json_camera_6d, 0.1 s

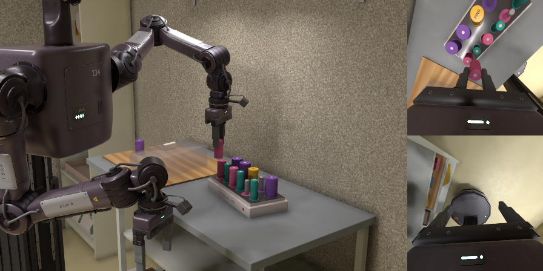R -117 289 1144, 0 97 25, -42 23 -88, 110. L 50 23 1617, -1 97 26, -46 23 -86, 29. Base. Camera 605, 0 -97 -25
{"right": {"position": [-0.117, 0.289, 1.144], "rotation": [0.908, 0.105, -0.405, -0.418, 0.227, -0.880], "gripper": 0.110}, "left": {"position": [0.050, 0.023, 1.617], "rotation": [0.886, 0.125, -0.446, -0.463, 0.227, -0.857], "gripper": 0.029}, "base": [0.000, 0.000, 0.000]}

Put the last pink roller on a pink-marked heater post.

{"right": {"position": [-0.117, 0.288, 1.144], "rotation": [0.908, 0.106, -0.404, -0.418, 0.227, -0.880], "gripper": 0.110}, "left": {"position": [0.067, 0.030, 1.591], "rotation": [0.886, 0.119, -0.449, -0.464, 0.226, -0.856], "gripper": 0.020}, "base": [0.000, 0.000, 0.000]}
